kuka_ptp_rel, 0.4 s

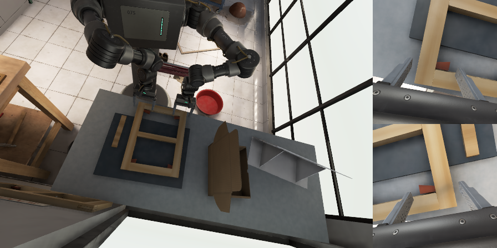R joints 106 -14 -120 118 -72 -15 54, 426 -22 913, 38 -10 -92, -25 -97 0, 91. L joints 97 33 -114 128 -65 -30 -14, 483 194 913, 38 -10 -92, -25 -97 0, 86. Torso joints 751. Base. Camera 907 -31 1803, -36 25 -90, 13 97 21

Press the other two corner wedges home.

R: PTP_REL {A1 -2.48, A2 0.76, A3 -2.04, A4 -2.98, A5 1.18, A6 -1.90, A7 -3.31}
L: PTP_REL {A1 -2.78, A2 -0.22, A3 0.06, A4 -3.93, A5 2.07, A6 -0.94, A7 -4.15}
